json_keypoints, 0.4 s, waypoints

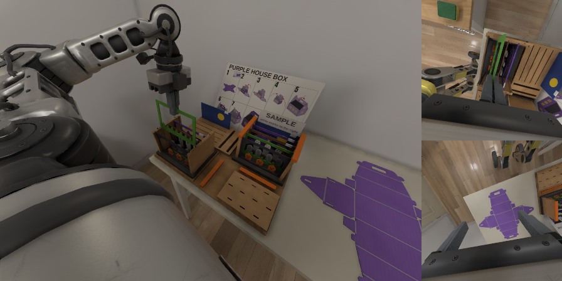R 342 -316 427, 0 0 -100, 0 100 0, 110. L 297 397 239, -12 -1 -99, 99 12 -12, 2. Base. Head 43 45. Camera 99 56 483, 52 48 -71, 68 -73 0
{"right": {"points": [341.9, -315.9, 546.7, 341.9, -380.8, 426.6, 341.9, -250.8, 426.7]}, "left": {"points": [311.2, 398.6, 358.3, 307.9, 398.3, 237.9, 286.5, 395.7, 240.4]}, "base": [0.0, 0.0, 0.000], "head": [0.752, 0.784]}

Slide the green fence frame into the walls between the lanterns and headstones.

{"right": {"points": [341.9, -315.9, 546.0, 341.9, -380.8, 425.9, 341.9, -250.8, 426.0]}, "left": {"points": [312.6, 398.9, 353.0, 308.5, 398.5, 232.6, 288.7, 396.1, 235.0]}, "base": [-0.4, 0.0, 0.000]}
